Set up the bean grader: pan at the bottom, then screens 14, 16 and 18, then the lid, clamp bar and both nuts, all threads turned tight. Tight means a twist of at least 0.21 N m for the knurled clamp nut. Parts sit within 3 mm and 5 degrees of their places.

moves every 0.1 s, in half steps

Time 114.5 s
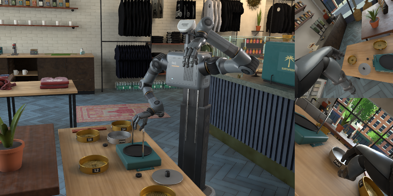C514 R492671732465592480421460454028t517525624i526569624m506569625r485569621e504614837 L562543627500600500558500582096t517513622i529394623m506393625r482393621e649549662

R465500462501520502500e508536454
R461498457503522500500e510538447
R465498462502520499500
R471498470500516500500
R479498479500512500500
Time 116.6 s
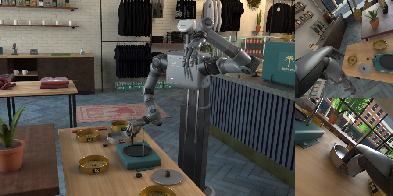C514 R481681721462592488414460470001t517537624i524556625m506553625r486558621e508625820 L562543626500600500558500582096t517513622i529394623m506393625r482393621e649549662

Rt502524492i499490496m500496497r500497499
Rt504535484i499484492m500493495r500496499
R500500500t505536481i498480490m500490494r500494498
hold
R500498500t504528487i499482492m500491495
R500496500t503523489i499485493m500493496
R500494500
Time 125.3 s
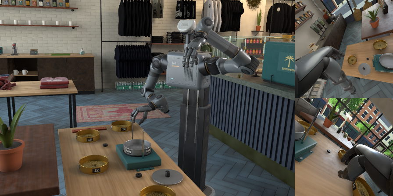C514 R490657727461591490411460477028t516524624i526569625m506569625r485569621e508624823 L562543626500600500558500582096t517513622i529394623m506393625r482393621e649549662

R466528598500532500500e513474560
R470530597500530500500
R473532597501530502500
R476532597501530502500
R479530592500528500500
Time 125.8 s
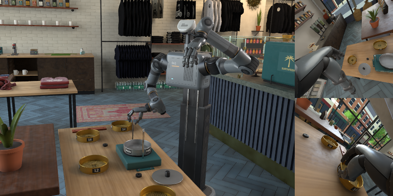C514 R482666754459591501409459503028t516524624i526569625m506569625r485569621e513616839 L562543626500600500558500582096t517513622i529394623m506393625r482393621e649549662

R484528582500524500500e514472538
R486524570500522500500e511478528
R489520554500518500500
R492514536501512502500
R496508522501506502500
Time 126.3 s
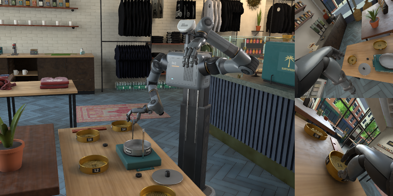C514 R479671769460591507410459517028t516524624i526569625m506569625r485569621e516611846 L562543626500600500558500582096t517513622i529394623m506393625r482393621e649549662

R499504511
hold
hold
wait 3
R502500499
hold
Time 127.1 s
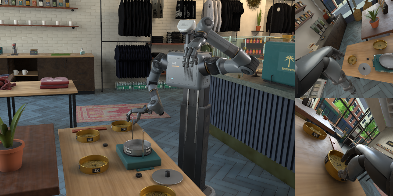C514 R479671770460591508410459517028t516524624i526569625m506569625r485569621e517610847 L562543626500600500558500582096t517513622i529394623m506393625r482393621e649549662

hold
hold
R502510499502502499500t500505500i499494500m500495500r500495500
R504518499
R504526499502500499500t500505500i499494500m500495500r500495500
R503530500t500504500i499494500m500495500r500495500
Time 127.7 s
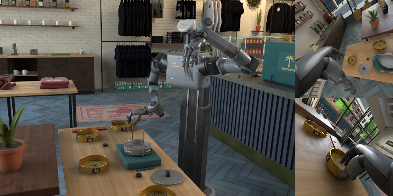C514 R480675770460591509410459517018t517529624i525563625m506564625r486564621e518612846 L562543626500600500558500582096t517513622i529394623m506393625r482393621e649549662

R502530499t500504500i499494500m500495500r500495500
R502526499t500504500i499494500m500495500r500495500
R500518500t500504500i499493500m500495500r500495500
R500512500t500505500i499493500m500495500r500495500
R500508500t500505500m500495500r500501500
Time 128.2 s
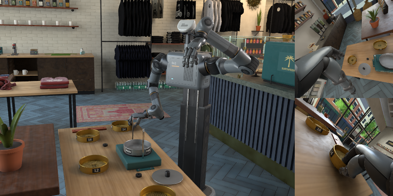C514 R480681770460591509410460517004t517535624i524555626m506556625r487557621e518614844 L562543626500600500558500582096t517513622i529394623m506393625r482393621e649549662

Rt500501500r500500499
Rt502513495i499487495m500497498r500498499
R500504500t504526488i498480491m500494496
Rt505536482i498476488m500492495r500496498
Ri498480490r500494498
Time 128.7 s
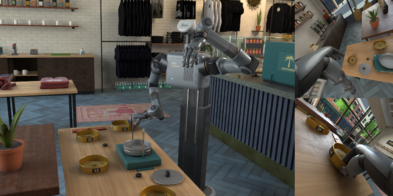C514 R480681770461592509410460517000t516538623i524551625m506552623r486557621e519614844 L562543626500600500558500582096t517513622i529394623m506393625r482393621e649549662

R500500500500500500500
Rt506533483i498479490m500493496
R500498500
R500496500
R498490501
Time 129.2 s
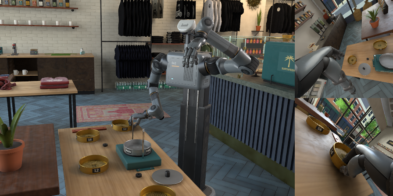C514 R480681770461592509410461517000t516538623i524551625m506551623r487556621e519614844 L562543626500600500558500582096t517513622i529394623m506393625r482393621e649549662

R500480500e491492505
R499468496
R496454490501496502500
R490446477501492502500
R484440461500488503500
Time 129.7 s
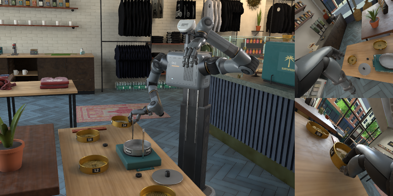C514 R479672767461592508409461515000t516538623i524551625m506551623r487556621e516612845 L562543626500600500558500582096t517513622i529394623m506393625r482393621e649549662

R479438442498482501500
R477438427500478500500e458510473
R478440416500478503500e456518461
R482442412500476503500e461522455
R490444411498476501500r500494497e465522451
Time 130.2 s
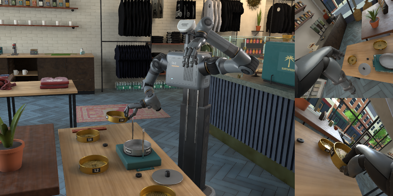C514 R473656747460592500408460497000t516538623i524551625m506551623r487556621e507615837 L562543626500600500558500582096t517513622i529394623m506393625r482393621e649549662

R497444410498476501500e466522445
R504444412498478501500e469522437
R509442413498478501500
R516440415500478503500
R525440415501480502500
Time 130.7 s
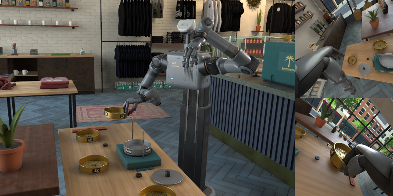C514 R474641723461592491411460479000t516538623i524551625m506551623r487555620e499622820 L562543626500600500558500582096t517513622i529394623m506393625r482393621e649549662

R529440417500482500500
R533440419498482501500e484514414
R537440420498482501500e485508412
R540442421498480501500e491504410
R543444421498480501500e497500410
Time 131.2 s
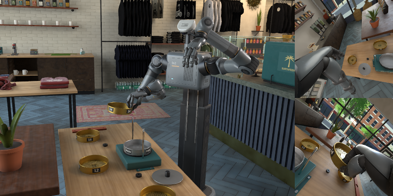C514 R483625700463591485416460464000t516538623i524551625m506551623r487555620e496625795 L562543626500600500558500582096t517513622i529394623m506393625r482393621e649549662

R547446423500480500500e499494413
R550448423498478501500e502490416
R551452422497476500500e503488421
R554462422497472500500e504486431
R554474422498468501500e503484445
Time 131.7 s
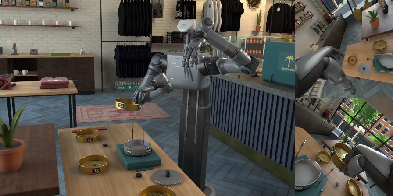C514 R497613679467592477425460447000t516538623i524551625m506551623r487555620e497623773 L562543626500600500558500582096t517513622i529394623m506393625r482393621e649549662

R551502430498466501500e499488472
R543532442497466500500t507533482m500494497r500496498e495496497
R530566458497470500500e493506522
R519592473498476501500e493510535
R511604485500484500500e496510541
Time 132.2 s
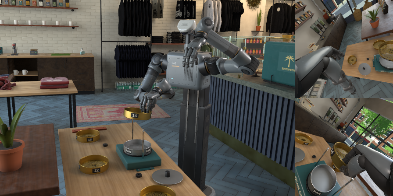C514 R507624664474591469443460428000t517538623i524551625m506551623r487556620e496622772 L562543626500600500558500582096t517513622i529394623m506393625r482393621e649549662

R506604492499490498500e499510535
R505600496497494500500e501510531
R503592497e505508524
R500574500e506506516
R501558502
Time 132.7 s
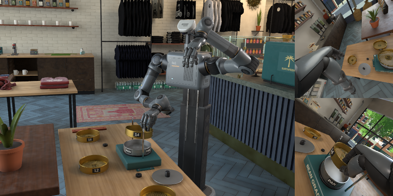C514 R509649662476591467447460426000t517538623i524551625m506551623r487556620e497624778 L562543626500600500558500582096t517513622i529394623m506393625r482393621e649549662

R500540503
R501524502500498500500
R500510500
hold
hold
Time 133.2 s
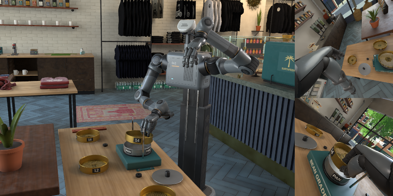C514 R509656662477592467447460425000t517538623i524551625m506551623r487556620e498625779 L562543626500600500558500582096t517513622i529394623m506393625r482393621e649549662

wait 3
R498496501
hold
hold
R501498502497500500500
hold
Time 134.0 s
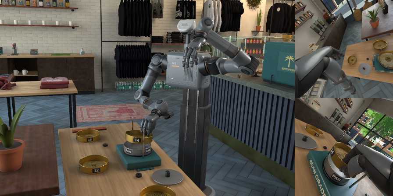C514 R509656662477592467447460425000t517538623i524551625m506551623r487556620e498625780 L562543626500600500558500582096t517513622i529394623m506393625r482393621e649549662

hold
R498498501503500500500
R497498503506500498500
R497496503505500496500
R497496503503500497500
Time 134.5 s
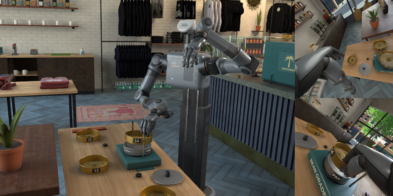C514 R508656663479593470447463424000t517538623i524551625m506551623r487556620e497625779 L562543626500600500558500582096t517513622i529394623m506393625r482393621e649549662

R497498503504500499500
R497498503
R497498503502500499500t506532483i498478489
R497498503503500497500
hold
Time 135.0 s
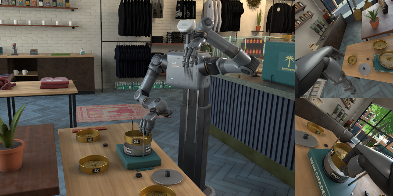C514 R507656663481594473446467423000t517538623i524551625m506551623r487556620e497625779 L562543626500600500558500582096t517513622i529394623m506393625r482393621e649549662

R500498503502500499500
R500498503
hold
hold
R499500498500500500500
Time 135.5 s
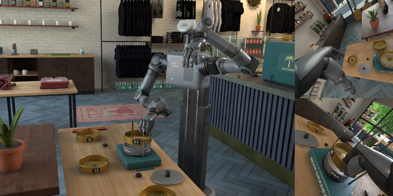C514 R507655664482595474445468422000t517538623i524551625m506551623r487556620e497624779 L562543626500600500558500582096t517513622i529394623m506393625r482393621e649549662

R497502497502500499500
R497504497502500499500
R499506498502500499500
R497506500502500499500
R497508500
